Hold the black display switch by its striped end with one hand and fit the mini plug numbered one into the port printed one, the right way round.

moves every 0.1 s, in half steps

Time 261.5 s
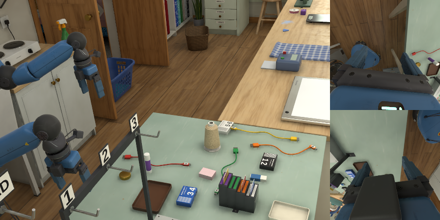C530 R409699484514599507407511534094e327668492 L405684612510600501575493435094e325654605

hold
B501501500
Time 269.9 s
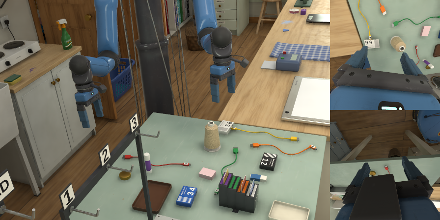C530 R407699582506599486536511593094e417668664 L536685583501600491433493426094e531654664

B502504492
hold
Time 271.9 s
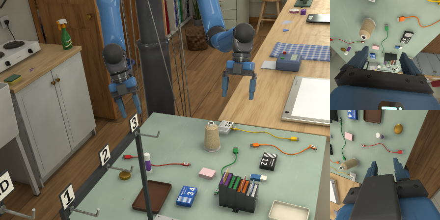C530 R452683561520594473402518491041e429662650 L547679568484591462593502464089e540653663

R574474467480414514500 L519490479504420541500
R572472468480414517495 L519490479505420542500
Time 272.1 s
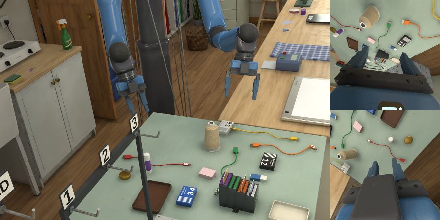C530 R460680557523594474410511458035e432659645 L549678565482589459598518494088e542653663

R574472469480414517500 L520488478505422542500
R578472468481414515500 L519490479505424545500
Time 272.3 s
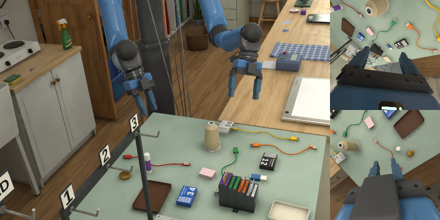C530 R468677554526593475428501430035e435656641 L552676563480587455591534524086e543652662

R584470465484414515500 L520490480507424547497
R588468464489418514500 L521490479508426548496
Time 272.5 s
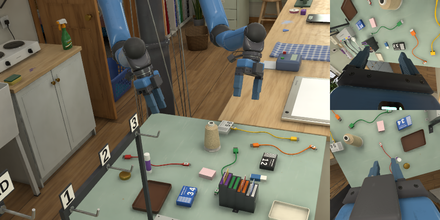C530 R478674550528594479455493411035e439650635 L554675560478584451573548549082e545652662

R584470465503442511500 L521490479508428551500
R575474471513468510500 L520488480509426552500
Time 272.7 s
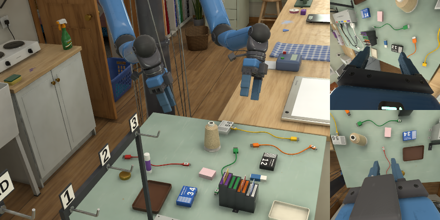C530 R487671546527595487473495404035e445641628 L556674558476581447545558568082e546651662

R554480481514484506500 L519488479511428551500
R530486490510494501500 L519490479511430554500
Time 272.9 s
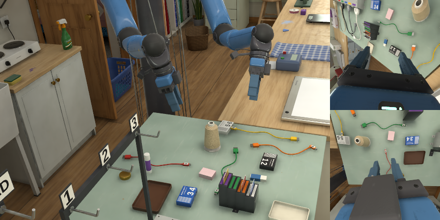C530 R493669544525596493478499403035e450632622 L559673555475579444513560579082e548650661

R511492497504498501500 L519490482512432555500
L516488482512432555497
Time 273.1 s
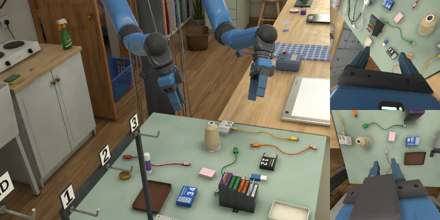C530 R494669544525597495478500402035e451629620 L561672553473576441479556580082e549649661

L519486479514432557497
L521488479514434560500
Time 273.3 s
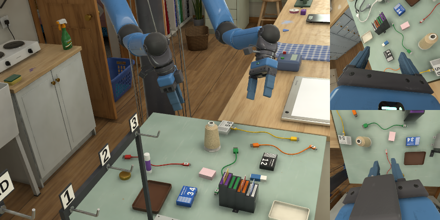C530 R493669544525597494478500402035e451629620 L563671551472573437447543573080e551648660

L524490479514436560500
R501500499 L527488476515440558500
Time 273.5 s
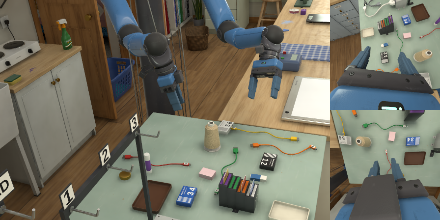C530 R493669544525597494478500402035e451629620 L565670548471570435423524559079e552647659

L530486471515452547500
L533486471515466533500
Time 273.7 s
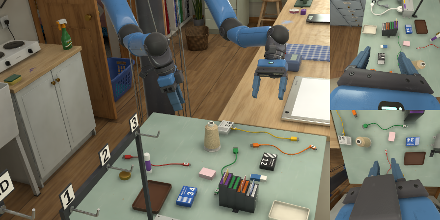C530 R494669544525597494478500402035e451629620 L569668545471569434412507546079e554643657

L527488476511480517500
L520492483507492507500
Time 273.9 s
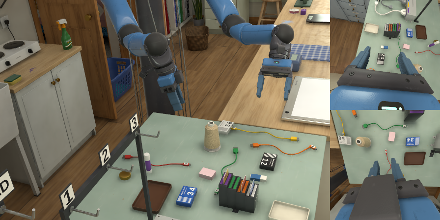C530 R494669544525597494478500402035e451629620 L571667543471570435409501542079e557639653

L510496493
L504496499
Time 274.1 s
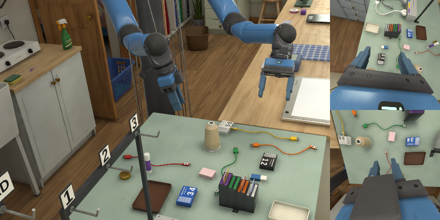C530 R493669544525597494478500402035e451629620 L573667541470571436409499541079e558636652

hold
hold
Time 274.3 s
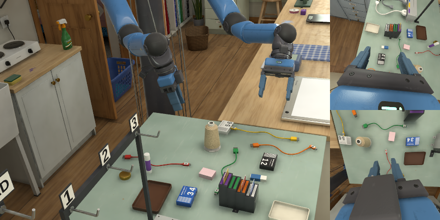C530 R493669544525597494478500402035e451629620 L573667541471571435409500541079e558636652

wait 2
L497498500
hold
